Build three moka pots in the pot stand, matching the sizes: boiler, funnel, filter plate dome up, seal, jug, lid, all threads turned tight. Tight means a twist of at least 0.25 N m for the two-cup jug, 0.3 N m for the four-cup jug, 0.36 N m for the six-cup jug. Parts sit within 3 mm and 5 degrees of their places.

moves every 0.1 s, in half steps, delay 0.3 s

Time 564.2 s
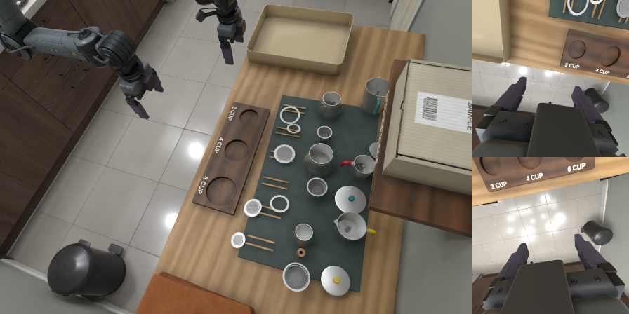C563 R410675384500600500467500406094e326629417 L473682437500600500467500406094e412628503

hold
R500502500 L500502500
R500510500e500510500 L500510500e500510500
R500518500e500520500 L500520500e500520500
R500526500e500530500 L500528500e500530500
R500534500e500536500 L500534500e500536500
R500544500e500540500 L500542500e500540500
R500550500e500540500 L500550500e500540500
R500548500e500540502 L500548500e500540500
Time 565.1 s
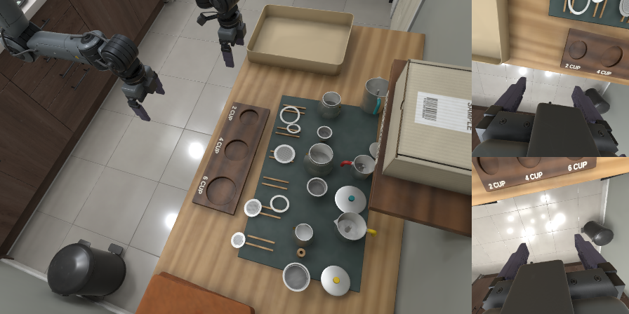C563 R410679384500600500467500406094e326633417 L473686437500600500467500406094e412632503

R500544502e500540502 L498544500e500540500
R500542500e500540500 L500540500e500540500
R500540500e500540500 L500540500e500540500
R500538500e500540500 L500538500e500540500
R500538500e500540500 L500540500e500540500
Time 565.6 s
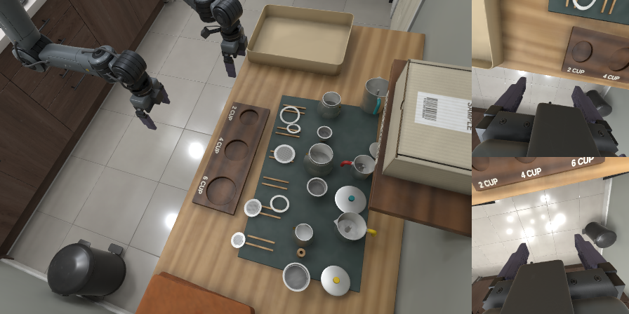C563 R410692384500600500467500406094e326644417 L473699437500600500467500406094e412643503

R500538500e500540498 L500538500e500540500
R500540500e500540500 L500540500e500540500
R500540500e500540500 L500540500e500540500
R500538500e500540500 L500538500e500540500
R500540500e500540500 L500538500e500540500
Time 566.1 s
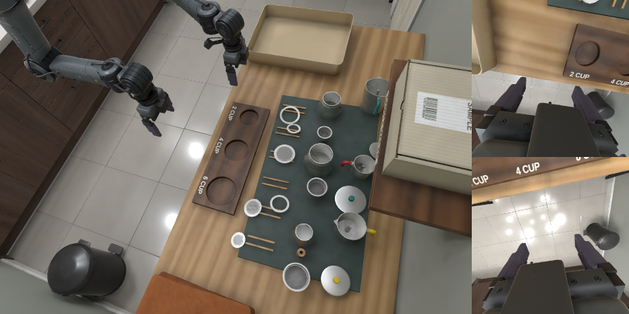C563 R410704384500600500467500406094e326657417 L473711437500600500467500406094e412657503

R500540500e500540500 L500538500e500540500
R500540500e500540500 L500540500e500540500
R500540500e500540500 L500542500e500540500
R500538500e500540500 L500538500e500540500
R500538500e500540500 L500536500e500540500
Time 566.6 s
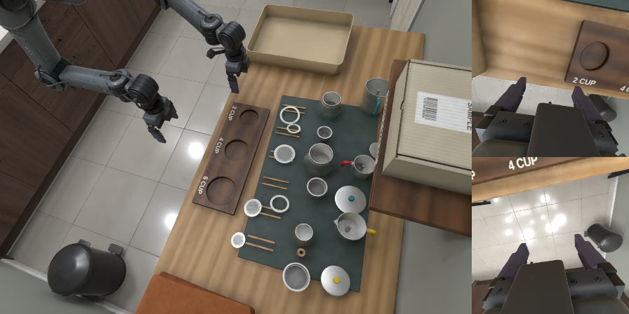C563 R410715384500600500467500406094e326668417 L473722437500600500467500406094e412668503

R500540500e500540500 L500540500e500540500
R500542500e500540500 L500544502e500540500
R500540500e500540500 L500540500e500540500
R500538500e500540500 L500538500e500540500
R500538500e500540500 L500538500e500540500
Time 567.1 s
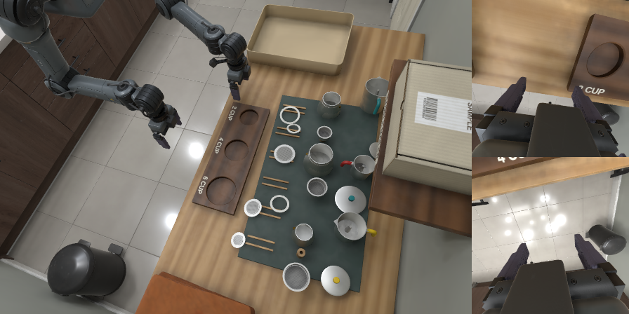C563 R410725384500600500467500406094e326677417 L473732437500600500467500406094e412677503

R500538500e500540500 L500546502e500540502
R500532498e500542500 L498556502e505542503
R500498498e500508500 L500500498500500500500e502506502
Re500488500 L498498498502500500500e502488502
hold
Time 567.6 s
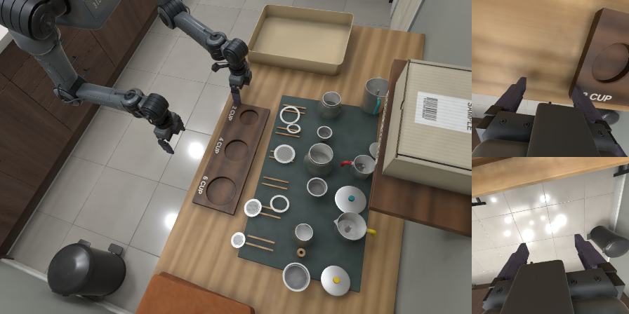C563 R410736384500600500467500406094e326688417 L474738437499600496465496406094e410688503

hold
L503498504
hold
R502500514500500498500 L496498511502500498500
R508498533497500494500 L488498526501500496500
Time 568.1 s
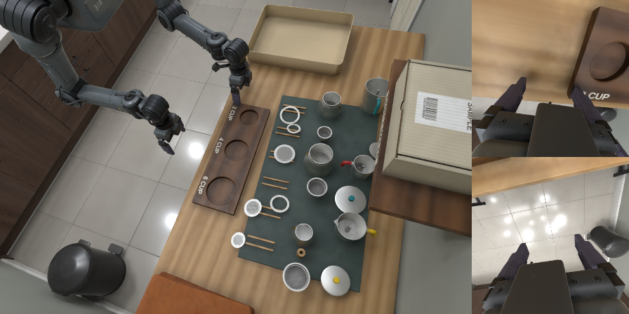C563 R410736384500600500467500406094e326689417 L473739436498600495465494407094e410688502

R515492564496500487500 L476496551499498494500
R522488594493500481500 L464492575499498492500
R527488611492500479500 L458490590498498490500
R527488611494500479500 L459490592498500488500
R522488594497500482500 L459490592500500488500
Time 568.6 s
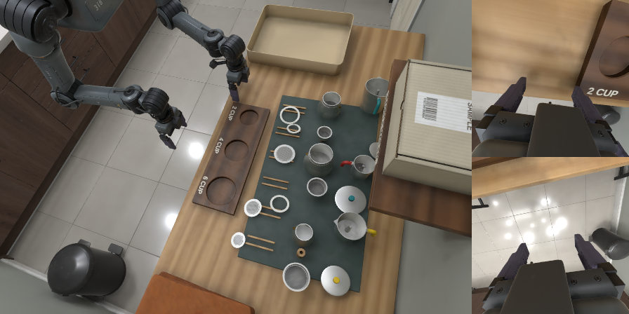C563 R412734391505600498467500406094e321688414 L471738442501600495465496406094e407691509

R513492567498500488500 L457490596500498488500
R509496541499498492500 L454490601498498490500
R503500518 L452490601498498490500
L453490597500498488500
L457488592500500488500
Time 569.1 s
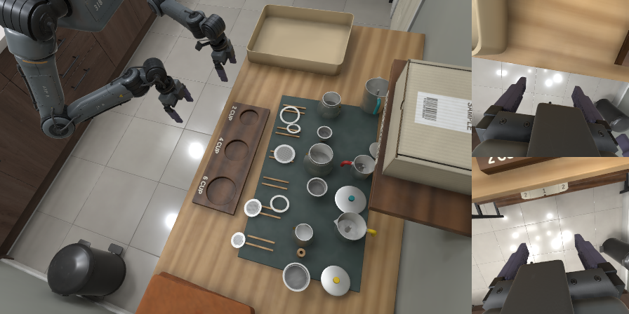C563 R418731418522597492466499406094e327684377 L458734471514599494466499406094e386691541

L464490577498500490500
L476494553499498494500
L487498529
hold
R502500500
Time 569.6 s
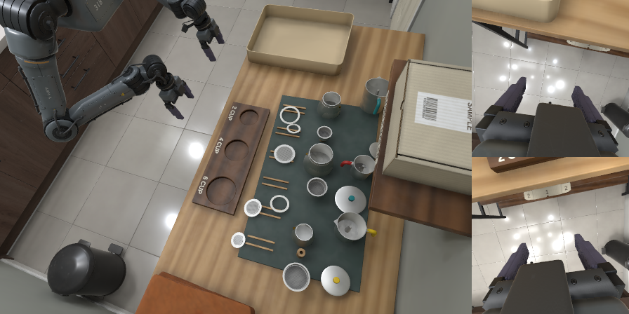C563 R418731420523597492467500406094e327684378 L447731493523597492467501406094e368682558

hold
hold
B500499501
B503495504
L500500500 B506488508
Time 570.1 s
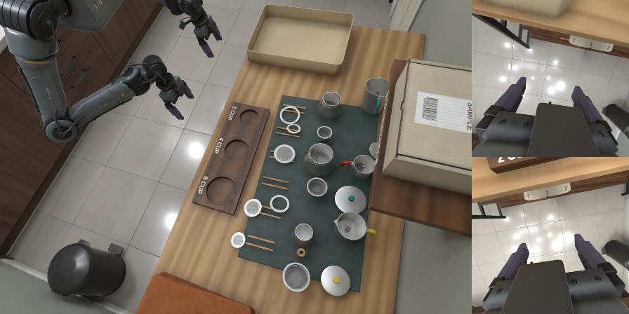C563 R418731419523597492467500406094e327684378 L445731497524597493467501405094e364680560

B509481513
B513476517
B516470521
B519465525
B521460528
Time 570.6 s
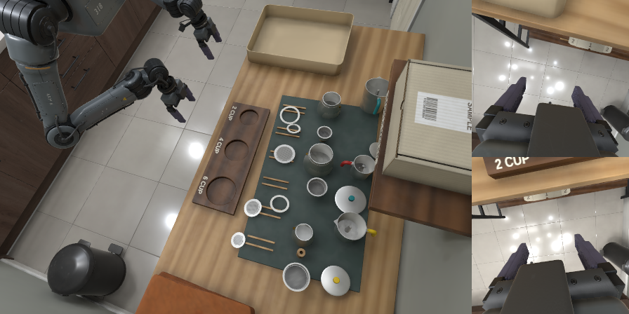C563 R420731414523597493470500405094e330684371 L445731493524597493470501405094e362680554

B524455532
B526451535
B529448537
B531445539
B532443541
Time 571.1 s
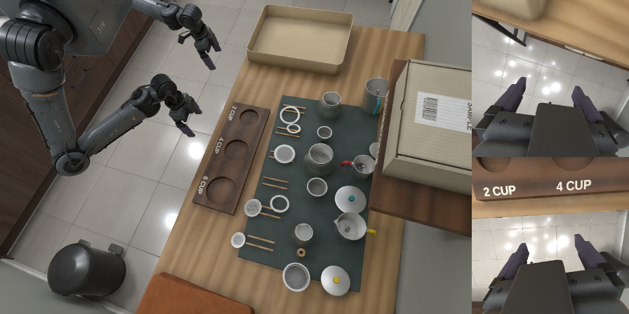C563 R430731397524597495480500402094e344684346 L446731478524597496481501402094e358680531

B533441543
B534439544
B535438545
B535438544
B534438544
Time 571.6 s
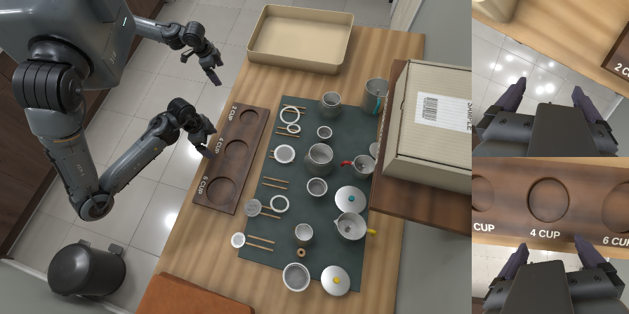C563 R448731373524597499496500400094e371684310 L452731456525597500496501400094e355680495

B533439544
B533441543
B532443541
B530446538
B528449536
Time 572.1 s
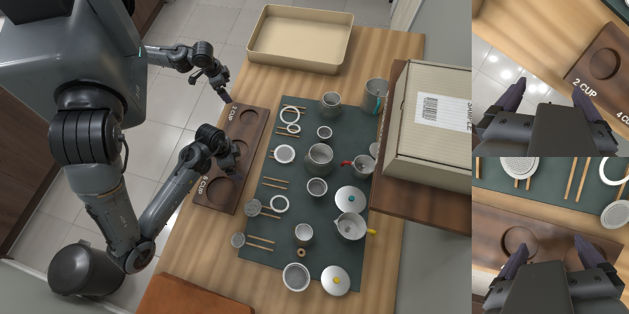C563 R471731351524597503513500401094e406684276 L461731433524597504513501401094e359680455

B526453534
B523457531
B520461527
B518466524
B515472520
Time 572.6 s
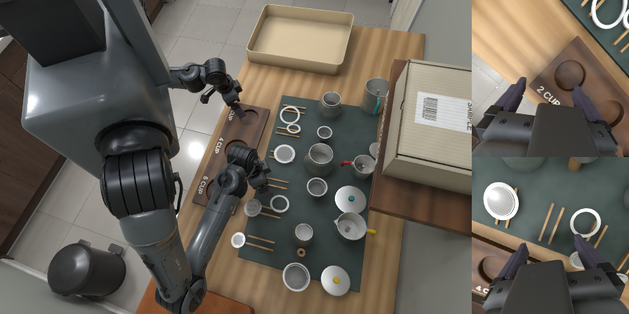C563 R494731336524597506527500404094e441684252 L472731415524597508527501404094e368680423

B512478516
B509484512
B505490507
B502495503
hold
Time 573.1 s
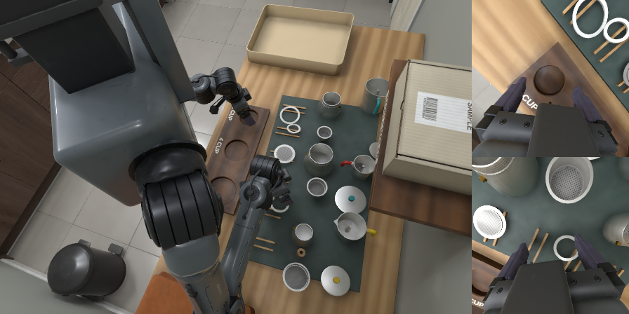C563 R507731329523597508535500406094e463684240 L479731406523597509535501406094e376680404

B500499501
B501498501
B502497502
B502496503
B502495504
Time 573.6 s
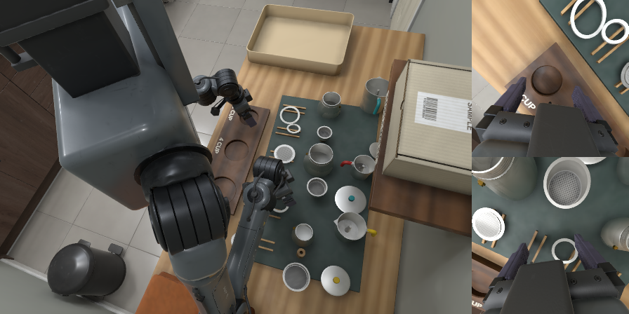C563 R509731328523597509536500407094e466684238 L480731405523597510536501407094e377680401

B503494504
B503493504
B504493504
B504493505
B504492506
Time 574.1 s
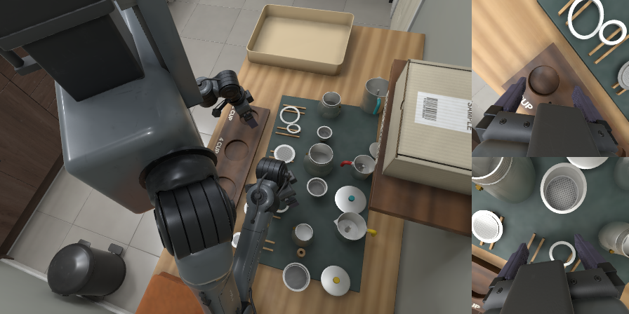C563 R511731327523597509537500407094e469684236 L481731404523597510537501407094e378680398

B504491506
B505491506
B505491506
B505491507
B504491507
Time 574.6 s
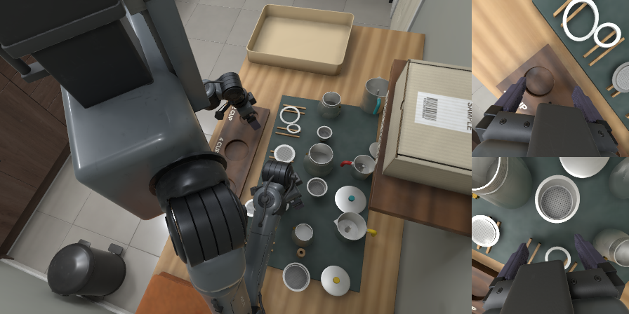C563 R515731325522597509539500408094e475684234 L483731401522597510539501408094e381680394

B504491507
B505491506
B505491506
B505491506
B504491506
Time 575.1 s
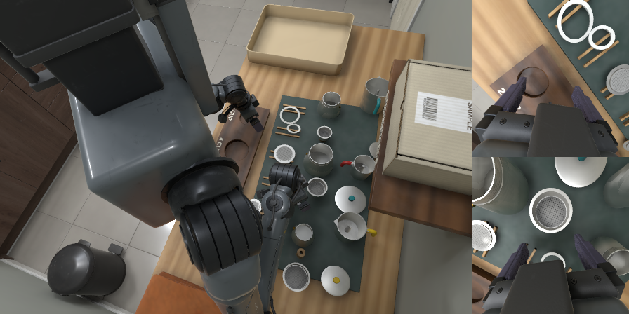C563 R519731323522597510541500409094e483684231 L486731399522597511541501409094e384680388

B504492506
B504493506
B504493505
B503493504
B503494504
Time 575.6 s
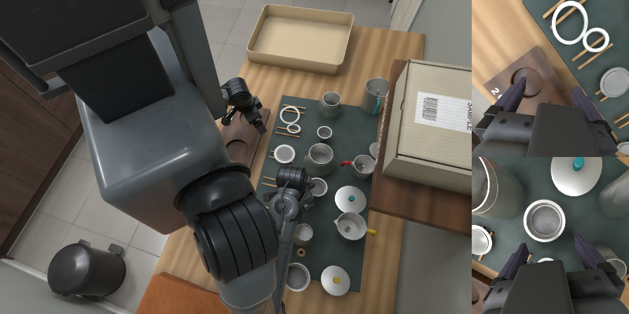C563 R523731322522597510543500410094e488684229 L488731396522597512543501410094e386680384

B502496503
B502496503
B502497502
B501498502
hold
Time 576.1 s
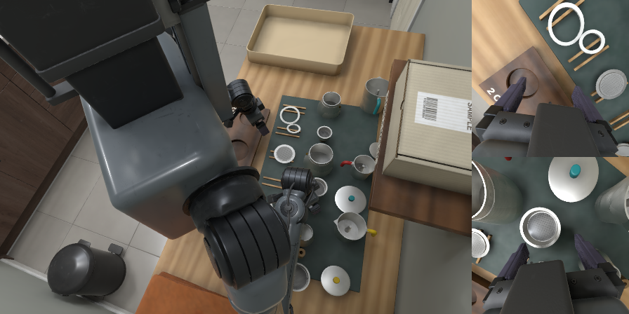C563 R526731321522597511544500410094e492684227 L490731395522597512545501411094e388680381

B500499500
hold
hold
B501499501
hold
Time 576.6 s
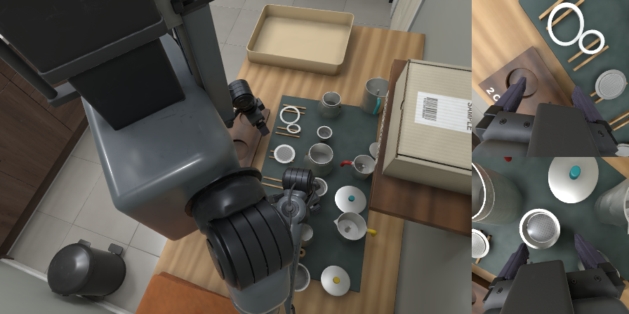C563 R526731321522597511545500411094e494684227 L490731395522597512545501411094e388680380

B501499501
B501498501
B501498502
B501498502
B501497502
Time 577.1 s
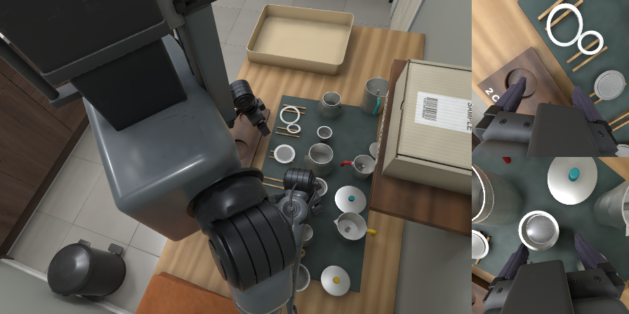C563 R527731320522597511545500411094e494684226 L490731394522597512545501411094e389680379

B501497502
B502497502
B502496502
B502496503
B502496503
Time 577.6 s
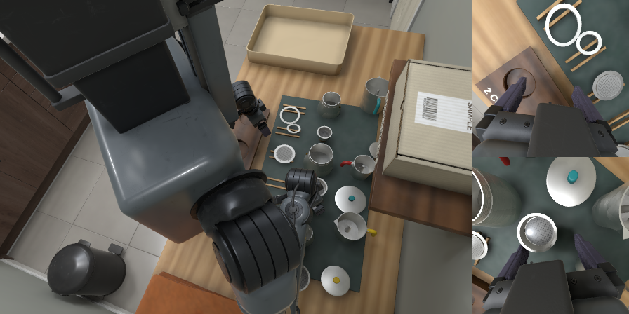C563 R528731320522597511546500411094e496684226 L491731393522597512546501411094e389680378

B502496503
B502496503
B502496503
B502496503
B502495503
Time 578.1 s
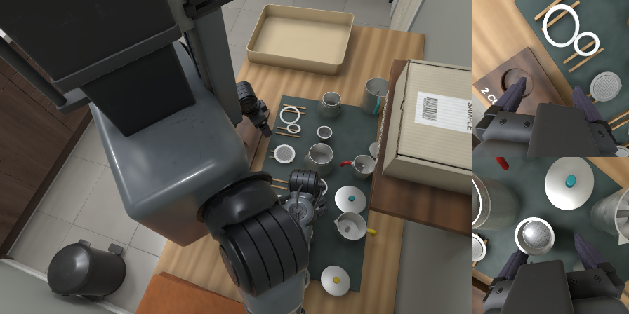C563 R530731319522597511547500412094e499684225 L492731393521597512547501412094e391680376

B503495503
R510500496500504498500 B503495503
B503495503
R513500496 B502495503
B502496503
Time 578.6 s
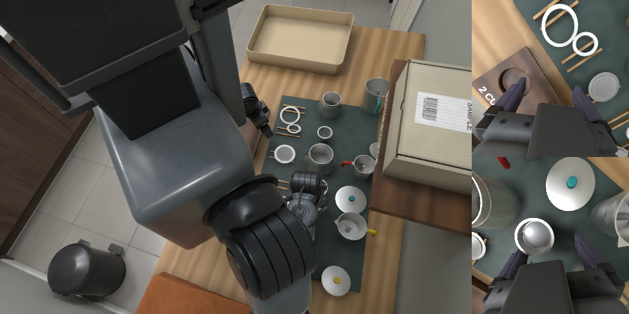C563 R531731319521597512549500413094e502684224 L493731391521597513548501412094e392680373

B502496504
B503495504
B503495503
B502495503
B502496503
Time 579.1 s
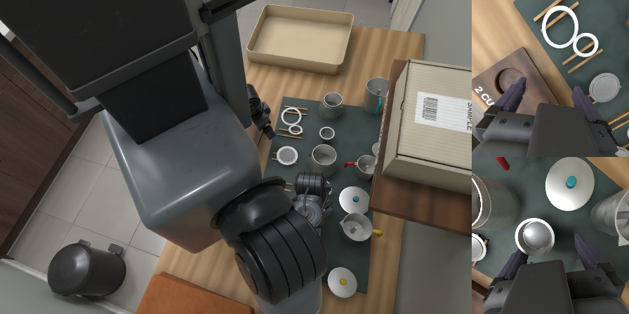C563 R534731318521597512549500413094e507684222 L494731390521597513549501413094e394680371

B502496503
B502496503
B502496503
B502496503
B502496502
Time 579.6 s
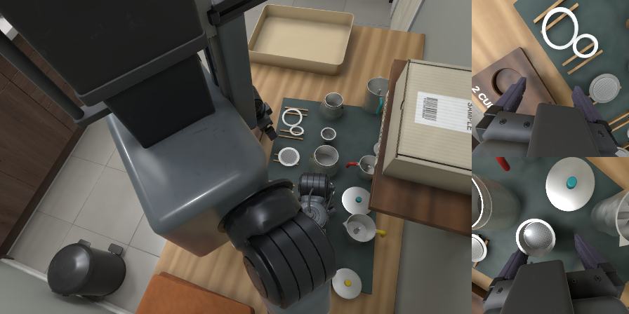C563 R536731318521597513550500414094e510684221 L496731389521597513550501413094e396680368

B502497502
B502497502
B501497502
B501497502
B501498502
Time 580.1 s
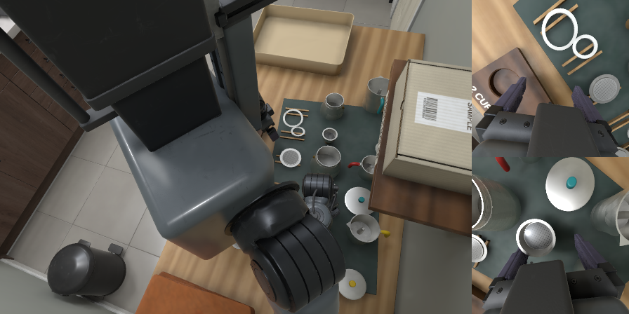C563 R538731317521597513551500414094e513684220 L497731388521597513551501414094e397680366

B501498502
B501498501
hold
B501499501
hold
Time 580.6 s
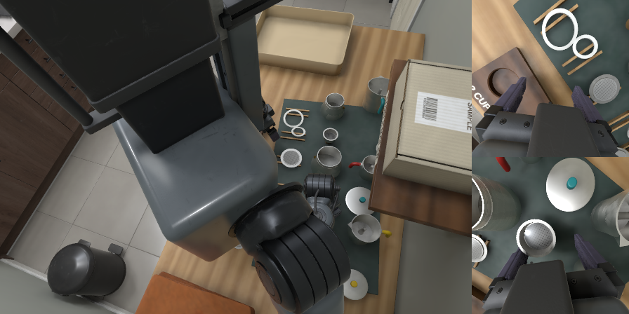C563 R539731317521597513552500415094e515684220 L498731388521597514552501414094e398680365

hold
hold
B500499500
B501497501
B502496503
B503495504
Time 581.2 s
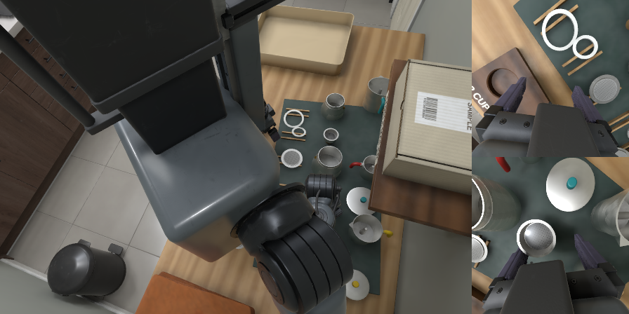C563 R540731317521597513552500415094e516684220 L498731387521597514552501414094e398680365

B503494504
B503493505
B504492506
B505492506
B505491506
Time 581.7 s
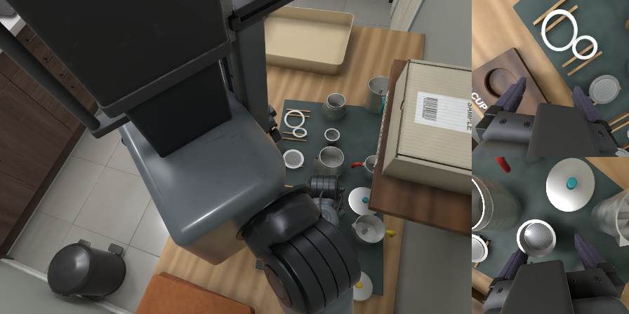C563 R542731316521597513553500415094e518684219 L499731386521597514553501415094e400680362

B504491506
B504491506
B504492506
B504492506
B504493505
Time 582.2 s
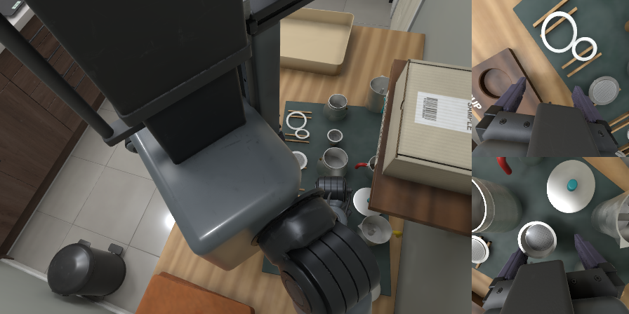C563 R546731315521597514555501416094e525684217 L502731384520597514555501416094e403680358

B504493504
B502495504
hold
B499500502
hold
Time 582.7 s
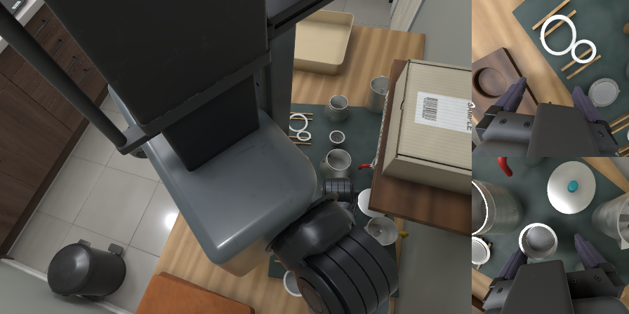C563 R549731314520597515557501418094e531684216 L504731383520597515556501417094e406680354

B499500504
B498498511
B497497519
B496497523
B497498519
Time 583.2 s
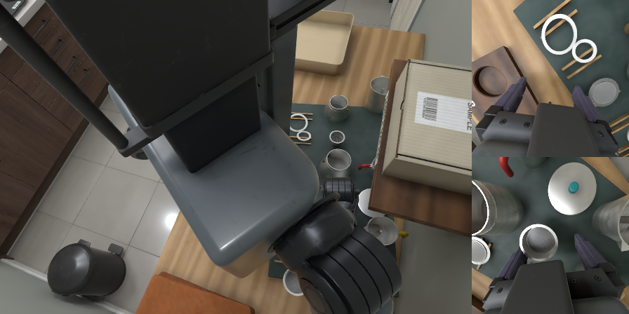C563 R549731315520597515558501418094e532684216 L504731382520597515557501418094e405680353

B499499510
hold
hold
B500500500
B499500502
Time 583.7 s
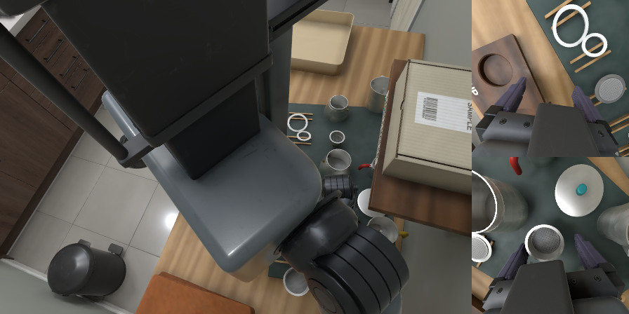C563 R549731317520597515562500421094e537684218 L498731382519597516562501422094e402680346

hold
B500500502
B500500503
B500500503
B500500503
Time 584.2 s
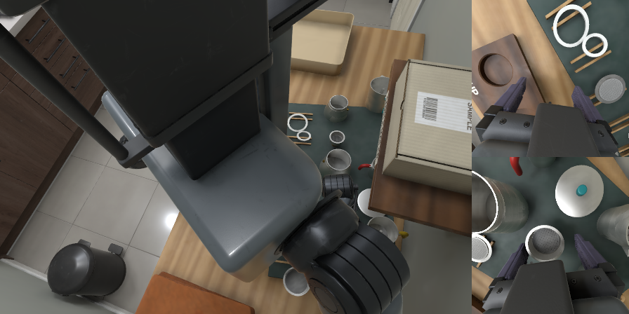C563 R549731317520597515562500421094e537684218 L498731382519597516563501422094e401680346

B499500503
B499500504
B500499504
B500499505
B499500505
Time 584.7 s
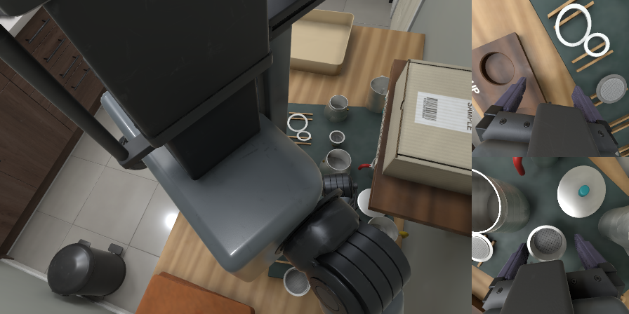C563 R549731318519597515563500422094e538684219 L497731382519597516563501423094e401680345

B499500505
B500500505
B500500505
B500500506
B499499506
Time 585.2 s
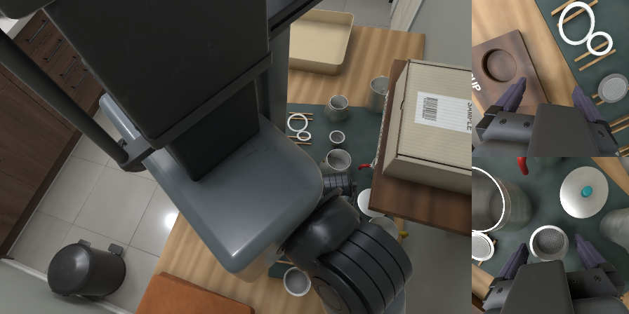C563 R548731319519597516564500423094e539684220 L494731382518597517565501424094e400680343

B499499506
B500500506
B500500506
B500500507
B500500507
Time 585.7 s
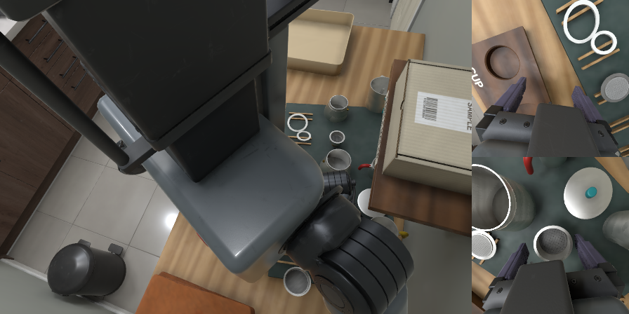C563 R547731320519597516566500425094e541684221 L493731382518597517566501425094e399680341

B500500507
B499500507
B499500507
B500500506
B500500506
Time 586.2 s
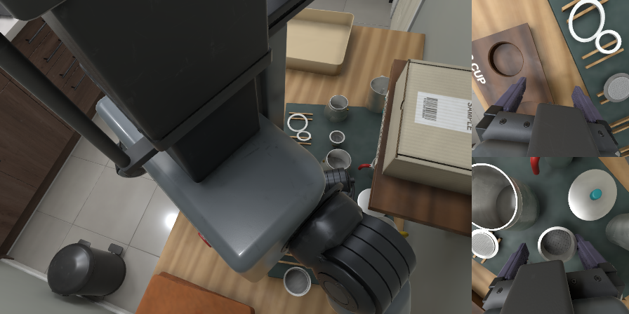C563 R547731322518597517568500426094e543684222 L491731382517597518568501427094e398680339

B500500507
B500500507
B501500507
B501500507
B500500506
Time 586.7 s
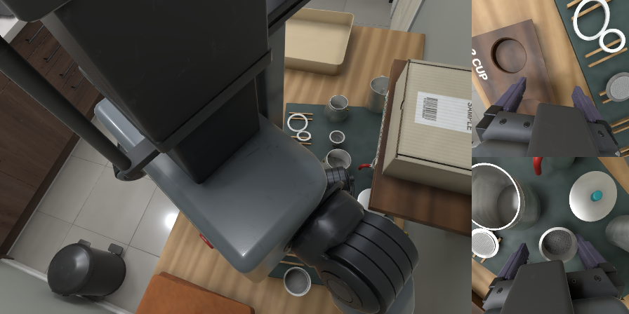C563 R547731322519597516569499428094e545683224 L489731382517597518570501429094e396680337

B500500506
B500500506
B500501506
B500501506
B501500505
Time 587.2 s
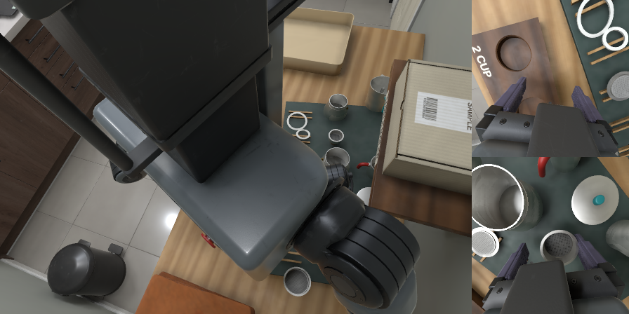C563 R546731324518597517571499430094e548683226 L486731383517597518572501431094e395680335

B501500505
B500500505
B500500505
B500500504
B501500504
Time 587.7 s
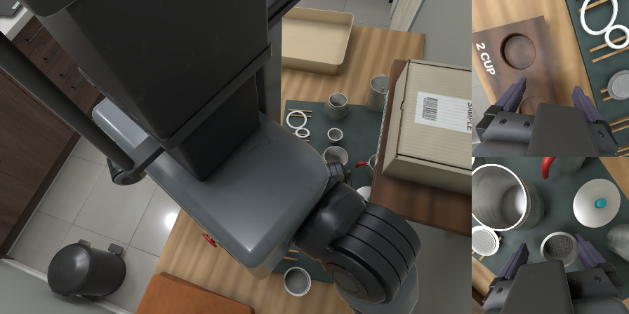C563 R545731326518597517572499431094e549683228 L485731383516597519573501432094e395680334

B501500503
B500500503
B500501503
B500500503
hold
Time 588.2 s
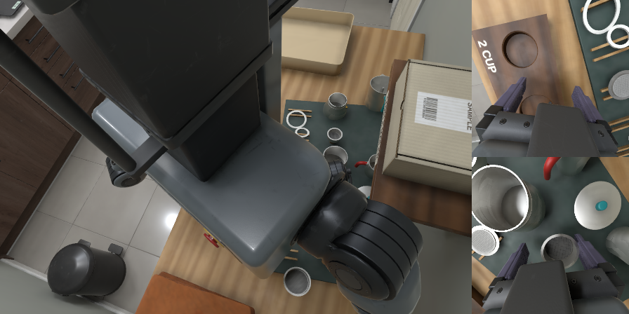C563 R545731327517597518574499432094e550683229 L484731384516597519575501433094e394680333

B500500502
hold
hold
hold
B500500501
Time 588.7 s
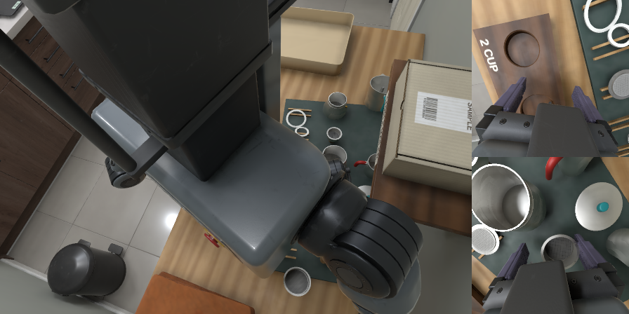C563 R545731328517597518574499433094e550683229 L483731384516597519575501434094e394680332

B501500504
B501501508
B501501508
hold
hold
hold
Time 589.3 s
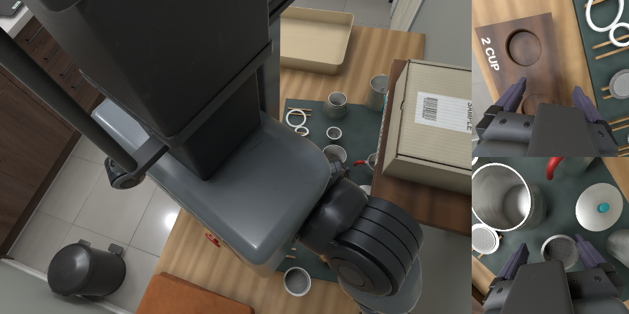C563 R544731330517597518575499434094e551683231 L481731384515597519576501435094e393680331

hold
hold
hold
R500500500
hold
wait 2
